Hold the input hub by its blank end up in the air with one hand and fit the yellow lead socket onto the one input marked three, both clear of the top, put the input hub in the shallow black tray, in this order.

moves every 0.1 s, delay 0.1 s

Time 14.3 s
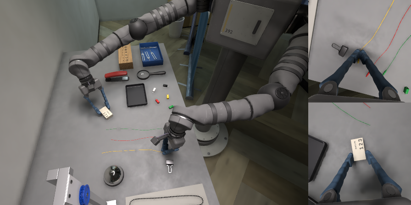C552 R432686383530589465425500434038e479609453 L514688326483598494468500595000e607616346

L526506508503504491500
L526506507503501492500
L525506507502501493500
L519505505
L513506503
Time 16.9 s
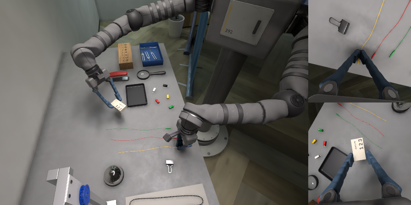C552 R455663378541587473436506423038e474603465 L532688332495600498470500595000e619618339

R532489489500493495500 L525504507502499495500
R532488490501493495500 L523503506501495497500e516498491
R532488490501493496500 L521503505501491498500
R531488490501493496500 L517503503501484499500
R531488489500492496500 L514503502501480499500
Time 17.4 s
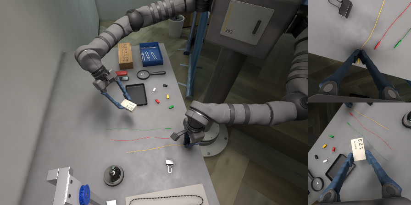C552 R468659373549585478445510417038e475603461 L540688335499600500464500593000e625617336

R531489489501492496500 L511503501500476499500
R531489490501493496500 L509503501500475500500
R531489490501493496500 L508503501500475500500
R531488490500493496500 L508503501500475500500
R530488489500493496500 L507503501500474500500
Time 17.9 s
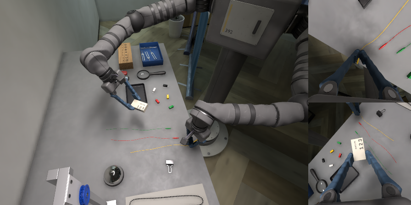C552 R480654369555582485455514412038e476602456 L544689335500600500436500577000e628616334

R531488489500492495500 L507503502500474500500
R531488489501492496500 L507503502501474500500
R531489490501493496500 L507503503501475500500
R531489490501493496500 L507503503501475500500
R531489490501493496500 L506503503500475500500
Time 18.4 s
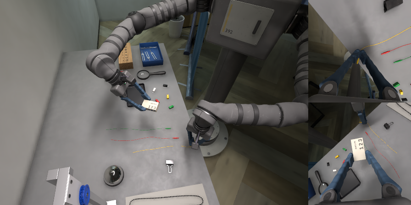C552 R493649365561579491465517408038e478600450 L547689335499600500413499549000e630614333

R530488490500493496500 L506503504500474500500
R528489491500493496500 L505503505500474500500
R525490492500494497500 L505503506500474499500
R522492493501495497500 L505503507500475499500
R518494494501496498500 L505502508500475500500
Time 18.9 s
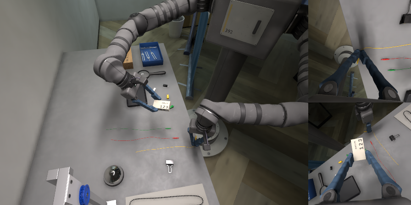C552 R505645361565576498475519405038e481599443 L549689336500600500401500515000e632613332

R513495495500497498500 L504502510500476500500
R508497497 L502502511501480500500
L501502512501486500510
L500502509501492500507
hold
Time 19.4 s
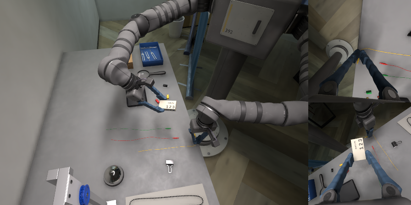C552 R509643359567574500479519404038e482599441 L550689340500600500401500486000e632612331

hold
L500502503
L498503502500500500500
hold
L498502505
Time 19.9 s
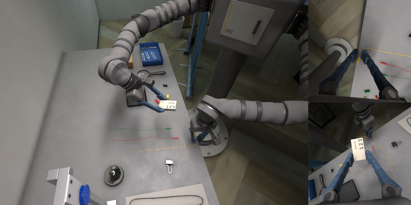C552 R509643359567574500479519404038e482599441 L550688340500600500401500484012e632611331

L497501507500500500497
L497502510
L498501510
L498502508
hold
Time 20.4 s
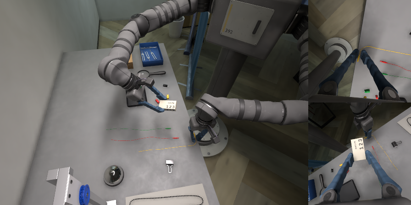C552 R509643359567574500478519404038e482599441 L550688342500600499401499484008e632611331

hold
hold
hold
L502502501500501502500
L505502500500501505500
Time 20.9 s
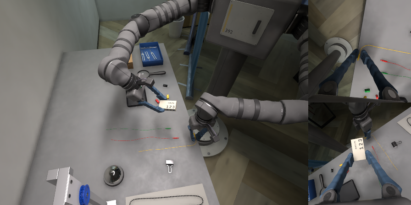C552 R509643359567574500479519404038e482599441 L549688343499600499401499484008e632611331

L505502500499500509500
L504503500498500512500
L502503499498500512500
L501503499498500511500
L501502499499500507500
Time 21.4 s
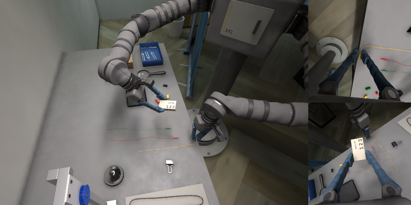C552 R509643359567574500479519404038e482599441 L550689343484599497403484484008e642615330

hold
hold
L501502499500501500491
hold
hold
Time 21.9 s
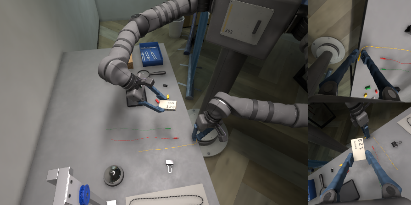C552 R509643359567574500479519404038e482599441 L550689343480598497403480485008e645616330

hold
hold
hold
hold
hold
hold
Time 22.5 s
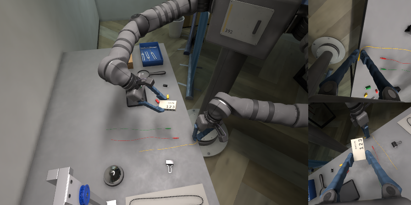C552 R509643359567574500479519404038e482599441 L551689343481598497403480485004e645616330

hold
R506499501 L500487499
R512499502 L500472499500500500500
R519499503 L498453499501501504500
R524500504e500512505 L498445498502502508500
R529500505 L496448497503504514500
R533500505 L495457496505506519500
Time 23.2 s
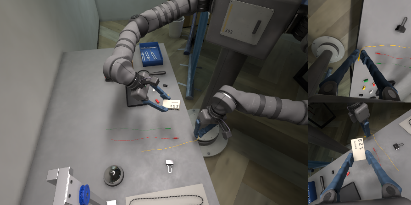C552 R515643360567575500478519404038e482602443 L550675343476597498404475486004e649609327

R534500506 L495464496505507522500
R533500505501500499500 L495467495506507523500
R530500505 L495467496505507523500
R526499504 L494467496505507523500
R522499504 L495468496506507524500
